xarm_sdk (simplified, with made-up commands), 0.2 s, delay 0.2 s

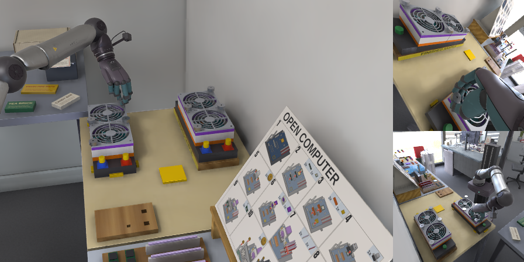R 596 322 98, 0 0 -100, 26 -97 0, 17, tips 15 29 124, 24 60 126, 6 62 126, -10 42 56, -22 42 51. Base. Camera 246 -1001 848, 36 76 -54, 91 -41 2
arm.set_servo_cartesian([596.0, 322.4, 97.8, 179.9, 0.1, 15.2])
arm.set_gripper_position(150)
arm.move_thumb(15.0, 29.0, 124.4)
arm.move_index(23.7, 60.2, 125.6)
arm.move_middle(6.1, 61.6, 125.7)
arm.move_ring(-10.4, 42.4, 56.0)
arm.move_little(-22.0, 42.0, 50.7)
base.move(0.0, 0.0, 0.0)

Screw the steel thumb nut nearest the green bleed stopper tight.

arm.set_servo_cartesian([594.4, 324.4, 100.1, 179.9, 0.3, 16.8])
arm.set_gripper_position(31)
arm.move_thumb(15.1, 28.7, 124.4)
arm.move_index(23.8, 60.4, 126.1)
arm.move_middle(6.3, 61.7, 125.9)
arm.move_ring(-10.6, 42.6, 55.9)
arm.move_little(-21.3, 41.2, 51.4)
